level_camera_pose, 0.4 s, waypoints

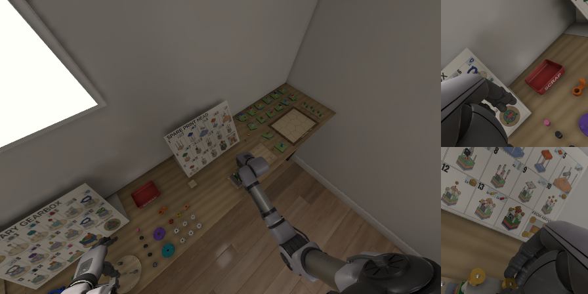R 112 806 377, 0 100 0, -33 0 95, 10, tips 15 34 124, 22 59 126, 5 58 124, -12 42 56, -28 39 51. L -380 690 -34, 0 100 0, 47 0 -88, 96, tips 15 12 123, 26 -105 124, 5 -106 125, -16 -106 122, -40 -102 103. Base. Head -28 58. Camera 910, 0 85 53, 100 0 0
R528701344500600500467500595010t500500500i500500500m500500500r500500500l500500500 L405673242500600500547500412096t500500500i500500500m500500500r500500500l500500500 B500500500 E500500

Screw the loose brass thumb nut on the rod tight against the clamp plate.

R528701344500600500448500585009t500499500m500501501l500499500
